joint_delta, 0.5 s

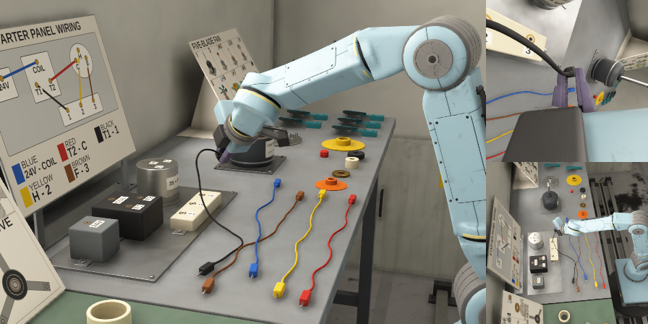R joints -7 11 -20 105 -44 35 -39, 575 -165 106, 51 -46 -72, 48 -54 69, 12. Torso joints 266. Base. Camera 160 1040 481, 28 -91 -29, -95 -30 0

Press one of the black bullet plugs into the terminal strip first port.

R508492574483787498676488 B500500500
